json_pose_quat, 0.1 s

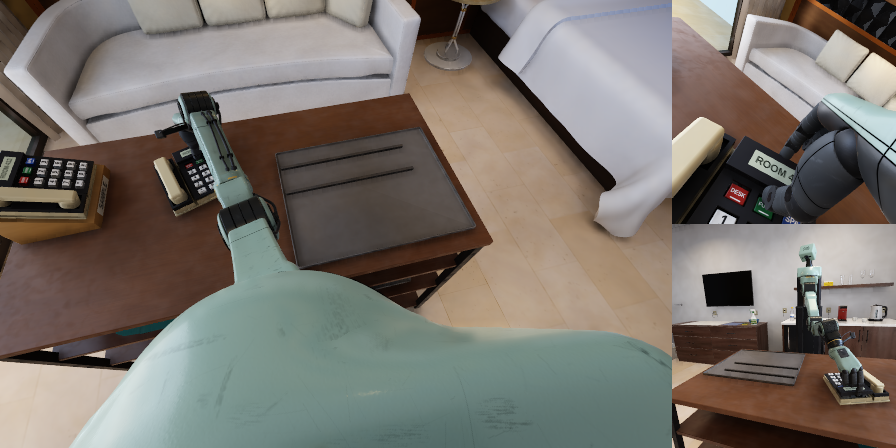R 862 175 857, 1 19 -98, 97 22 6, 23, tips 20 26 148, 20 84 150, 8 54 76, -13 52 67. Base. Head -20 60. Camera 92 -23 1527, 46 -17 -87, -35 -94 0
{"arm": {"position": [0.862, 0.175, 0.857], "rotation": [0.053, -0.618, -0.780, -0.079], "gripper": 0.023, "thumb": [0.020, 0.026, 0.148], "index": [0.020, 0.084, 0.150], "middle": [0.008, 0.054, 0.076], "ring": [-0.013, 0.052, 0.067]}, "base": [0.000, 0.000, 0.000], "head": [-0.353, 1.055]}

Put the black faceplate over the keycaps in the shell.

{"arm": {"position": [0.862, 0.175, 0.854], "gripper": 0.021, "thumb": [0.020, 0.025, 0.148], "index": [0.020, 0.085, 0.150], "middle": [0.008, 0.053, 0.077], "ring": [-0.013, 0.051, 0.067]}}
